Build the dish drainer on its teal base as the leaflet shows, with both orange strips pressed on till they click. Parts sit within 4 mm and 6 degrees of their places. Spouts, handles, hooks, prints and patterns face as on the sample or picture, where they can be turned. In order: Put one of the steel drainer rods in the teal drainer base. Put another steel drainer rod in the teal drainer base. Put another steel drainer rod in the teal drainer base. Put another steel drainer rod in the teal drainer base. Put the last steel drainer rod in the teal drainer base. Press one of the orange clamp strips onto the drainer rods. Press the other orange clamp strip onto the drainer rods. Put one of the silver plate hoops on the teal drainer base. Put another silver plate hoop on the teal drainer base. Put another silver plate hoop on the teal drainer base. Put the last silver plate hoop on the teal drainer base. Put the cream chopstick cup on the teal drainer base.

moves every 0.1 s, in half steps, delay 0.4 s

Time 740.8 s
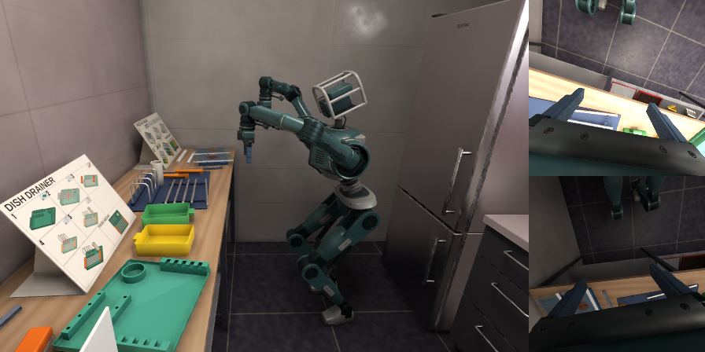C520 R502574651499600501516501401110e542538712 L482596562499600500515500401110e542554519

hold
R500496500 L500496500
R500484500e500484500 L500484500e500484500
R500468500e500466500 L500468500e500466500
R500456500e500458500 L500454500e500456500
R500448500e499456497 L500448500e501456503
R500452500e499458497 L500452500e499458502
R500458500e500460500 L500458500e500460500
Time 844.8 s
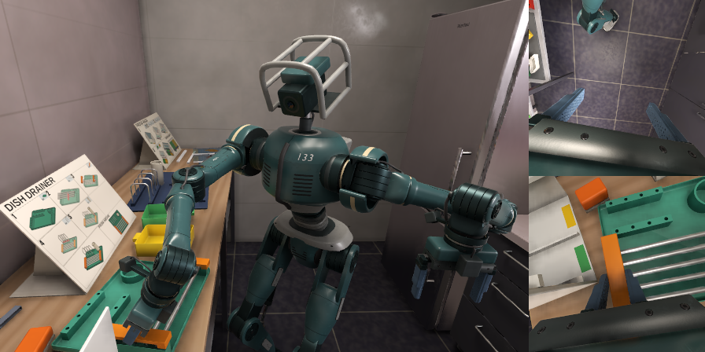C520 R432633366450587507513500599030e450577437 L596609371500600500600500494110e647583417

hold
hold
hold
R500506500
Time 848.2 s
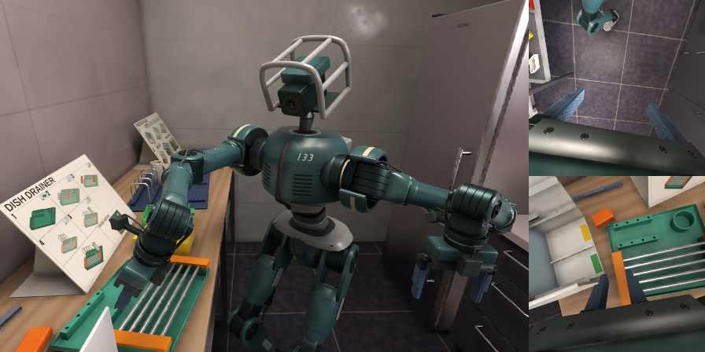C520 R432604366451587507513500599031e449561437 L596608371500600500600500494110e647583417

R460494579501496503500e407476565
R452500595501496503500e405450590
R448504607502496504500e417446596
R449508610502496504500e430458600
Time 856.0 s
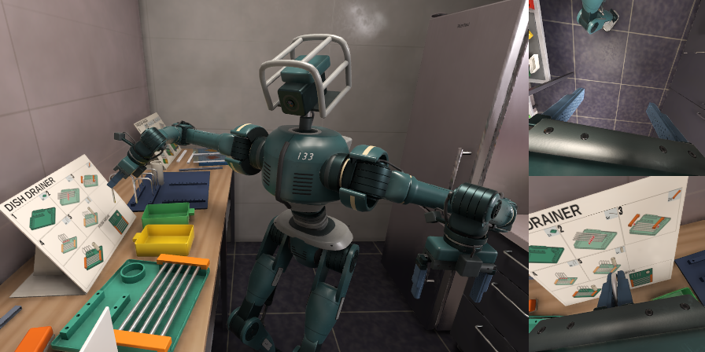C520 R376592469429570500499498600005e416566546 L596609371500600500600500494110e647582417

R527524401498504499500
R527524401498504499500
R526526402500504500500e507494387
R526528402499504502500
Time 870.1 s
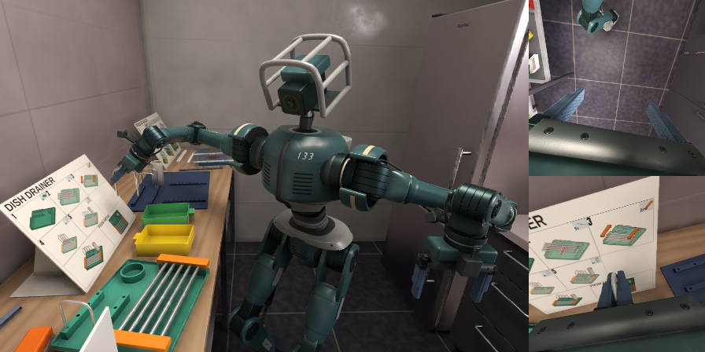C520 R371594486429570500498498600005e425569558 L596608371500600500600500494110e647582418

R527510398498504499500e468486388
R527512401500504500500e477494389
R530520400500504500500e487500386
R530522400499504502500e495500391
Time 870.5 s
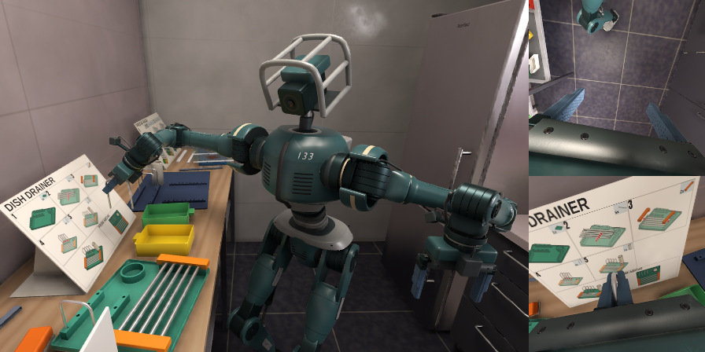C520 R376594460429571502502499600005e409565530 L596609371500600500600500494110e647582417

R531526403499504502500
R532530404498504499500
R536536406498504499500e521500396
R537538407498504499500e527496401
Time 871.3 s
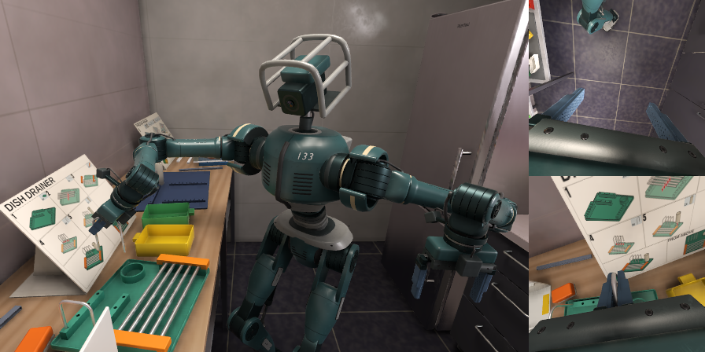C520 R388604418430571507509499600005e408565487 L596609371500600500600500494110e647582417

R516526465498500499500
R509518482
R504512493
R501510498
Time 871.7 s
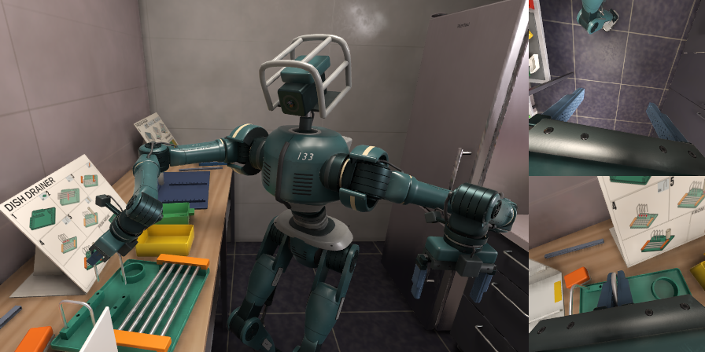C520 R396613400430571509513500599005e416568467 L596609371500600500600500494110e647582417

R500506500500502500500
R499504502
hold
hold
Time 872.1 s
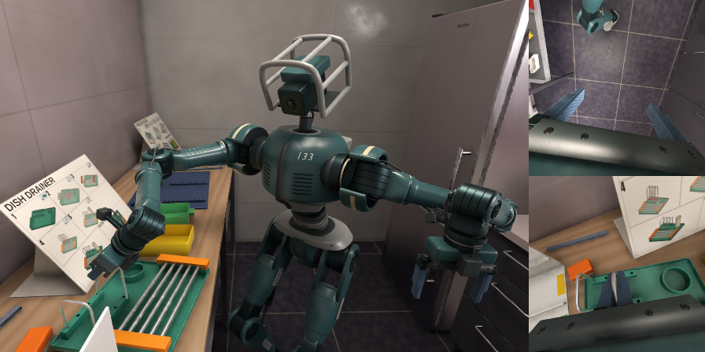C520 R399618395430571509513500599005e419571462 L596608371500600500600500494110e647582417

hold
R484504485
R469510470
R464514464
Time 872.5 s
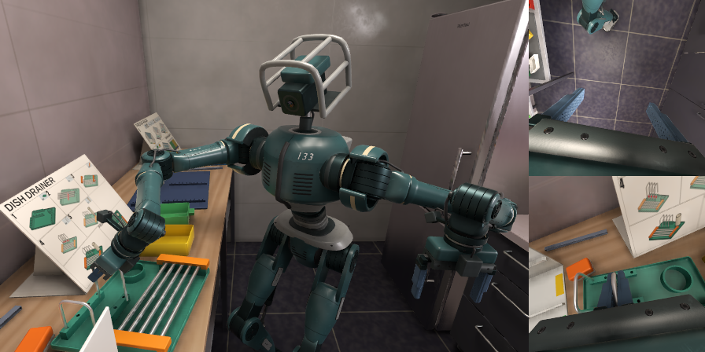C520 R399619395430571509514500599005e419572462 L596608371500600500600500494110e647582417

R464512464499498502500
R474512474
R487516484499500502500
R494516494
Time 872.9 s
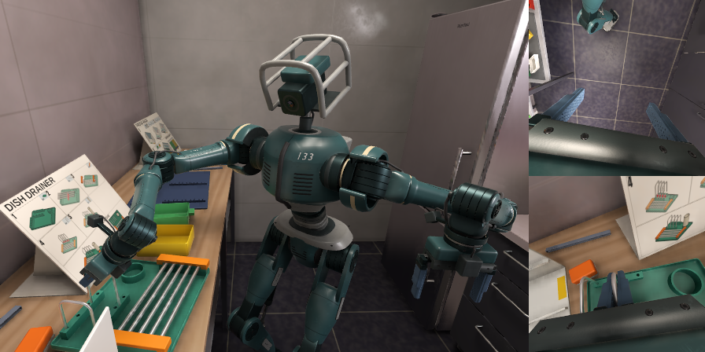C520 R394620391431571510514500599005e421572460 L596609371500600500600500494110e647582417

R499516497
R500516500
R499518502
R499512502
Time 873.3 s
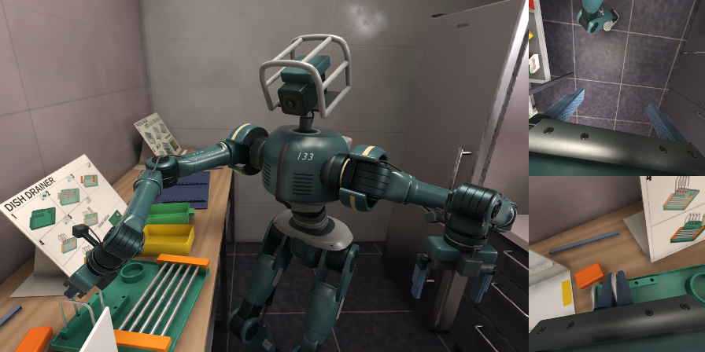C520 R389623386430571510514500599005e425574455 L596609371500600500600500494110e647582417

hold
hold
R500508500
R500516500
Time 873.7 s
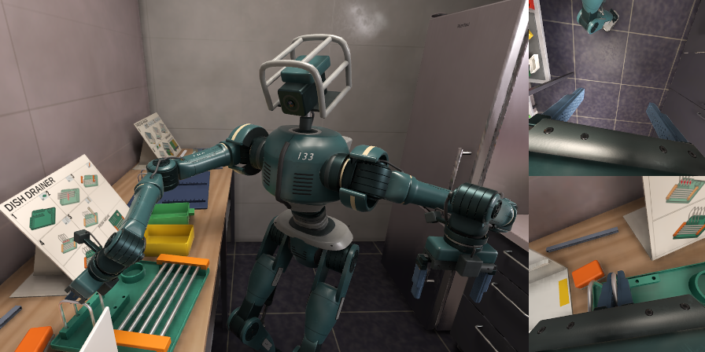C520 R389627386430571509514500599005e425576455 L596609371500600500600500494110e647582417

R500518500
R500516500
R500510500
hold
hold
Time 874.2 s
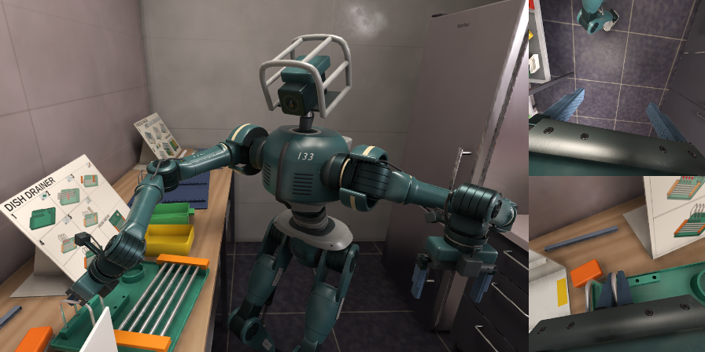C520 R389629386430570509514500599005e426578454 L596609371500600500600500494110e647582417

R497506501
R497502501501500498513
hold
hold
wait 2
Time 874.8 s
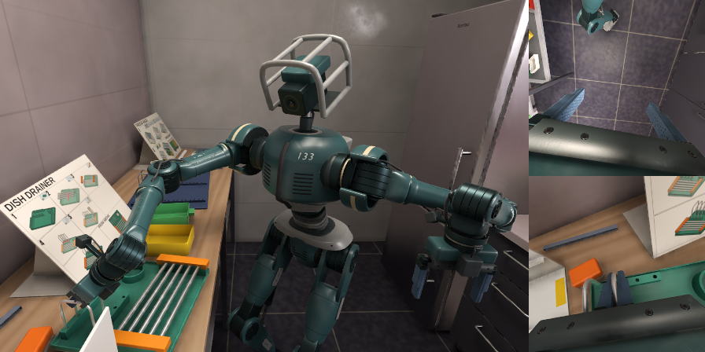C520 R389629386429570509514501599005e426578454 L596609371500600500600500494110e647582417

R501498498
hold
hold
hold
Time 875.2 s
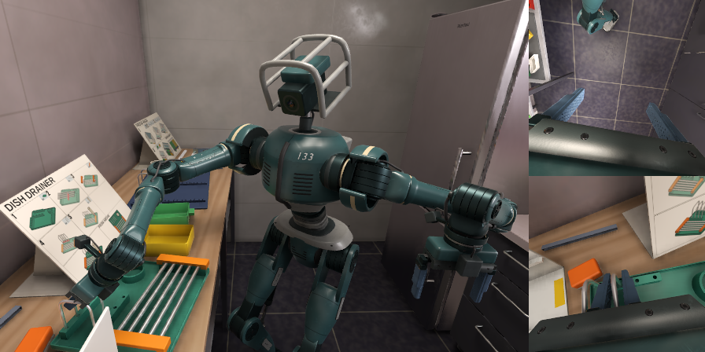C520 R389630386430571510514500599018e426578454 L596608371500600500600500494110e647582417

R500476500
R500452500
R500440500
R499442502
R498454506
R496470517500498500512
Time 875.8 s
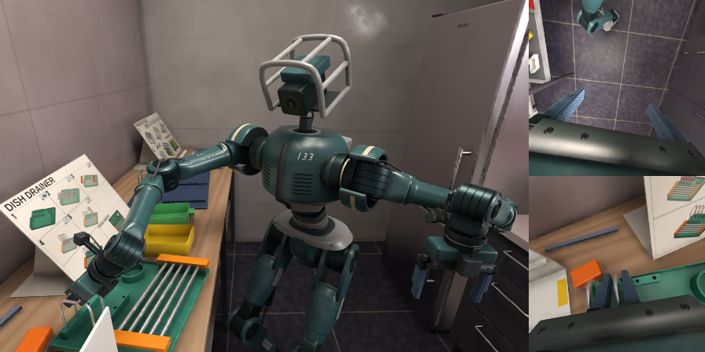C520 R389624386430571510514500599018e425575455 L596608371500600500600500494110e647582417

R492486545
R487494575500498500500
R485496595500496500500
R482496603500496500500
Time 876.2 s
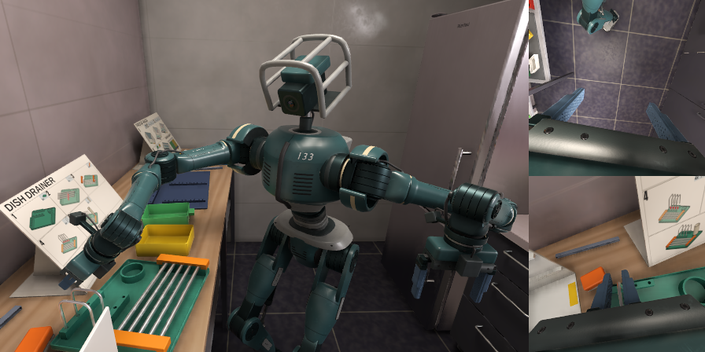C520 R389615387430571509513500599018e424571456 L596609371500600500600500494110e647582417

R482498608501496498500
R482500608501496498500
R482498608500496500500
R482498608500496500500
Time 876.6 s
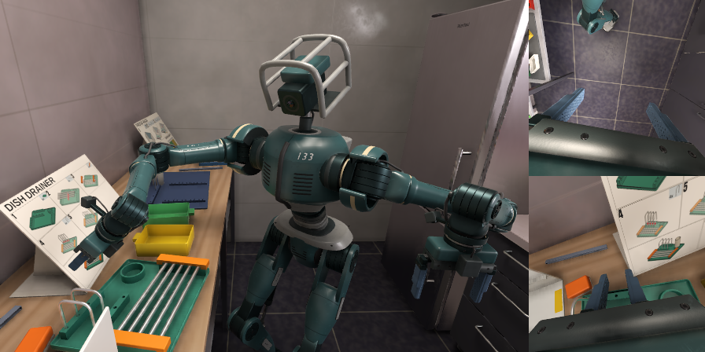C520 R386613404429570507510501599030e414569471 L596609371500600500600500494110e647582417

R483500606503496499500e493494613
R481500605503496499500e503490612
R481498605500496500500
R483498606500496500500
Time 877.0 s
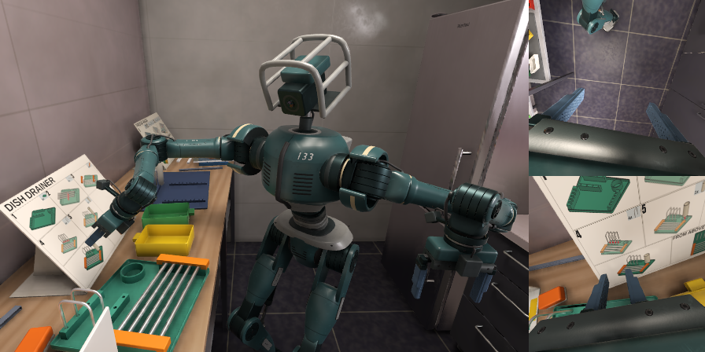C520 R382612431429570504506501600030e405568502 L596609371500600500600500494110e647582417

R483500606
R481500605500496500500
R481500605500496500500
R483500606500496500500
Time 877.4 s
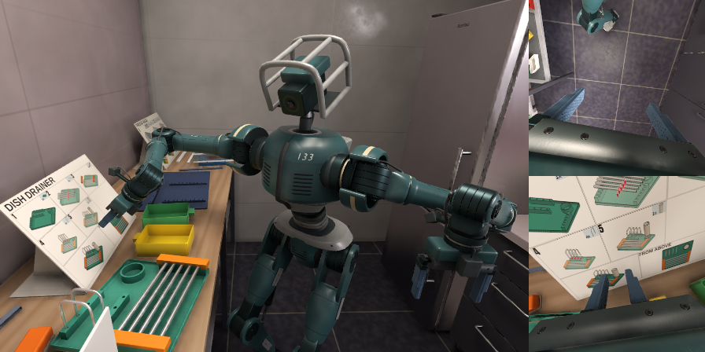C520 R379612451429570502503501600030e407567521 L596609371500600500600500494110e647583417

R481500605500496500500
R481500605500496500500
R481500605500496500500
R483500606500496500500e594510572
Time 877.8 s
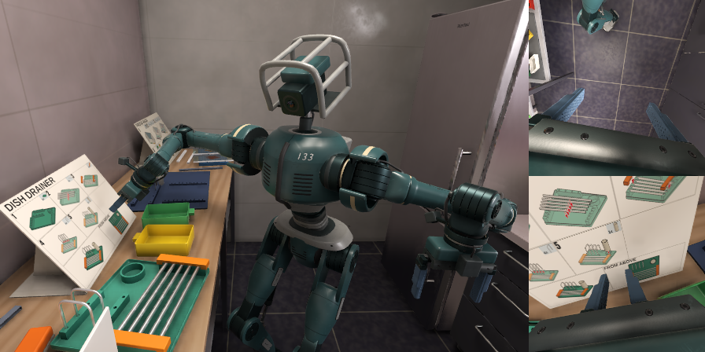C520 R375612478429570499500501600030e421569553 L596608371500600500600500494110e647583417

R482500608502496501500e593512559
R481500605500496500500
R481500605500496500500
R482500608502496501500
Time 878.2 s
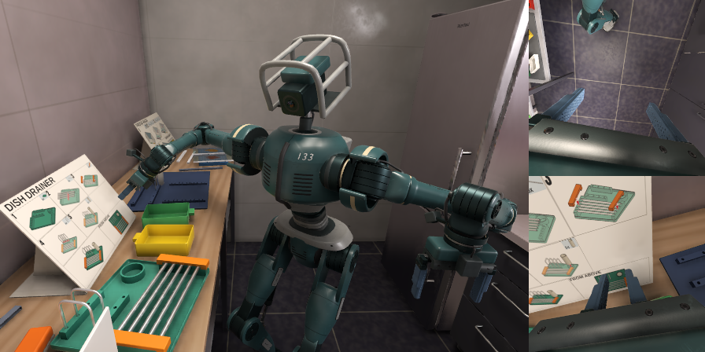C520 R371612498429570497496500600030e435570568 L596608371500600500600500494110e647583417

R482500608502496501500
R481500605500496500500e558494517
R481500605500496500500e547494512
R481500605499496502500e536494507
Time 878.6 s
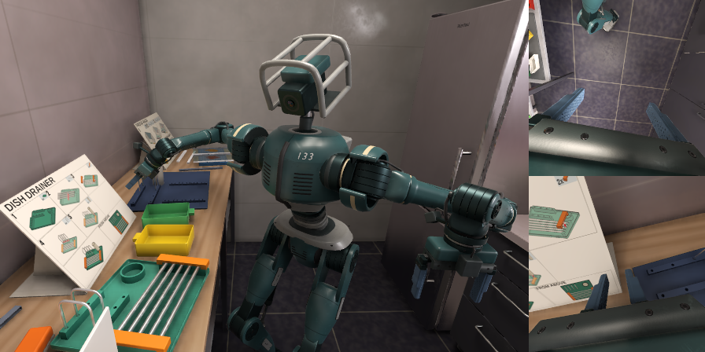C520 R367613522429570495493500600030e456571579 L596609371500600500600500494110e647582417

R483500606502496501500e527494506
R484502604502496501500e519502503
R484500590502496501500
R487500571
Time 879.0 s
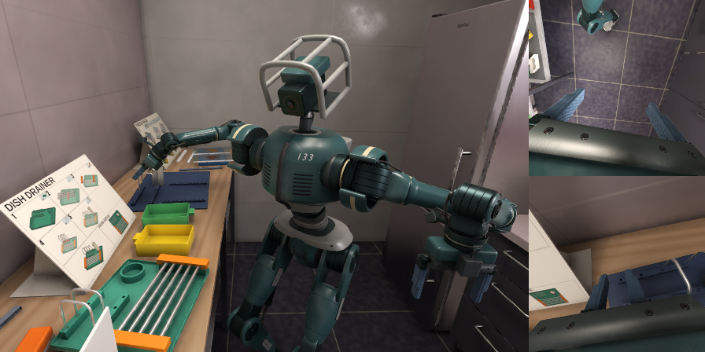C520 R363613549429570492489501599030e471569583 L596608371500600500600500494110e647583417

R492502545500498500500
R495506526
R497508512
R501508503
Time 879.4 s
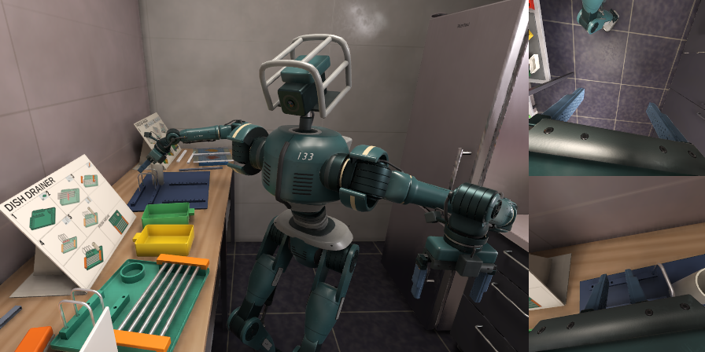C520 R360613569429570490486500599030e473570583 L596608371500600500600500494110e647582417

R501506498
R500504500
hold
hold
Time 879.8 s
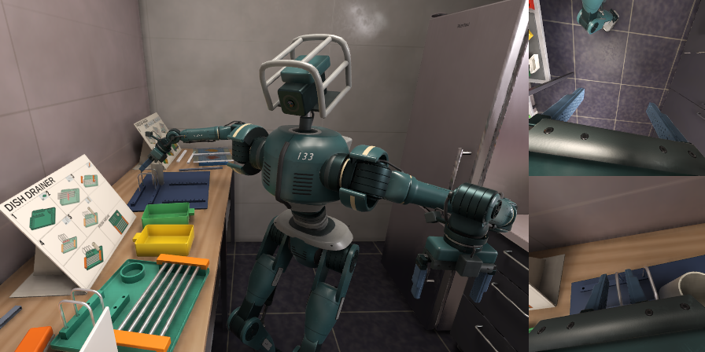C520 R360615572430570489486501599030e473571583 L596609371500600500600500494110e647582417

hold
R489516498503500499500
R479532496504500501500
R474540495504498501500
R476542496e473514494
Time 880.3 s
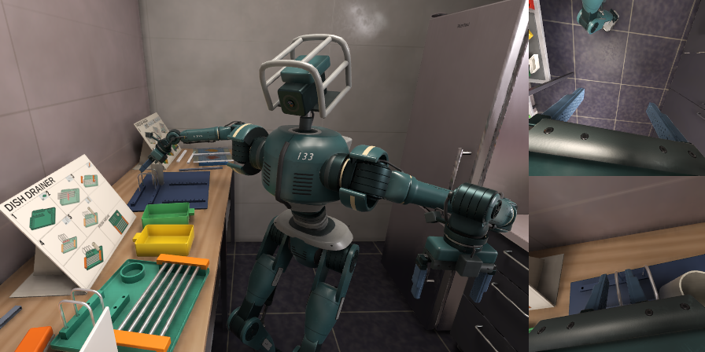C520 R360615572429570489486501599030e473571583 L596609371500600500600500494110e647582417

R484538499503500499500e482514495
R493532500e488510497
R498528499e492512497
R500522500
